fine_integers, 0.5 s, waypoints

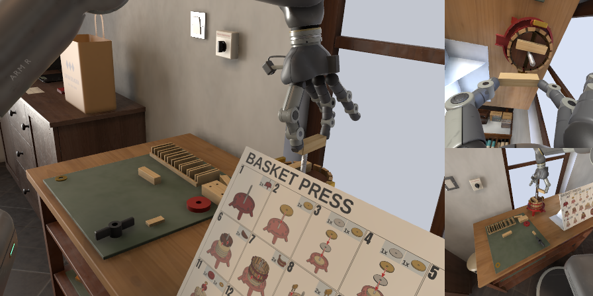R 722 171 1046, 11 -17 -98, 86 51 1, 78, tips 0 -52 176, 30 126 155, 0 50 179, -30 126 156. Base. Camera 345 -508 1316, 25 89 -38, 97 -26 3
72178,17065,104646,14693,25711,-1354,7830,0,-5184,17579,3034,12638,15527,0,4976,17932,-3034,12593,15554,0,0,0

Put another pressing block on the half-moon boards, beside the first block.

74646,17950,98919,16739,24421,-1645,6337,0,-3849,17450,3034,12644,15520,0,3266,17747,-3034,12542,15605,1,1,-5
